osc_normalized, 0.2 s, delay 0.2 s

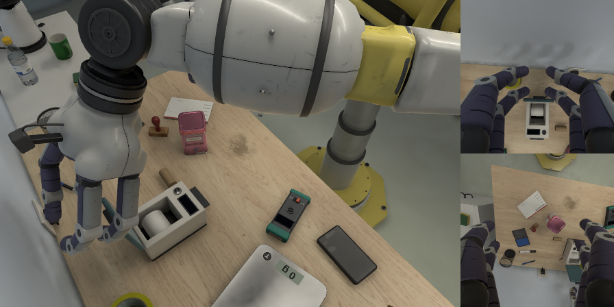R 729 0 262, 0 0 -100, -34 94 0, 202, tips 29 -117 235, 29 116 235, -29 116 235, -29 -116 235. L 1014 333 215, 49 12 -87, 23 -97 0, 40, tips 29 33 234, 29 -33 234, -29 -32 234, -29 33 234. Camera 898 695 742, -26 -57 -78, -90 43 -1

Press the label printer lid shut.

[0.000, 0.000, 0.000, 0.000, 0.000, 0.000, -1.00, 0.000, 0.000, 0.000, 0.000, 0.000, 0.000, 0.000, 0.000, 0.000, 0.000, 0.000, 0.000, -0.092, -0.024, -0.068, -0.003, 0.007, 0.001, 0.61, 0.000, 0.000, 0.000, 0.000, 0.000, 0.000, 0.000, 0.000, 0.000, 0.000, 0.000, 0.000]
